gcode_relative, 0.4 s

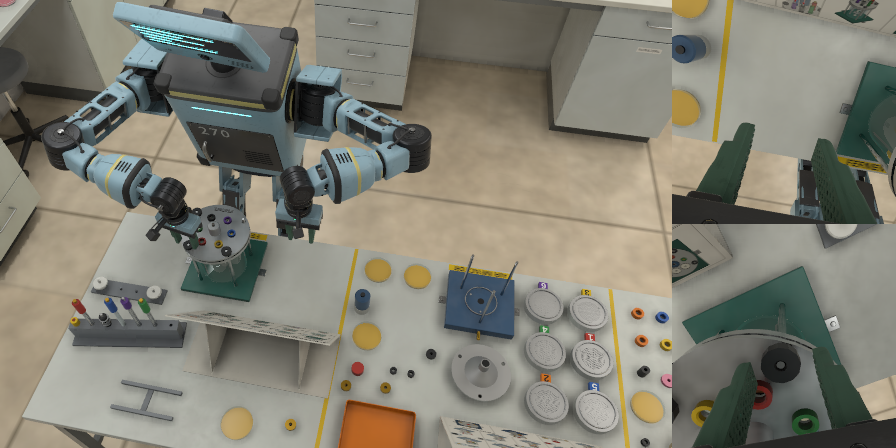R 412 -48 222, -1 0 -100, -17 -99 0, 44. L 389 283 313, 0 0 -100, 0 -100 0, 45. Base. Camera 1203 547 1539, -58 -12 -81, -21 98 0

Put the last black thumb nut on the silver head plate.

T1 G91 G1 X-6.4 Y-63.7 Z33.0 A0.2 B0.1 C2.7 S43.7
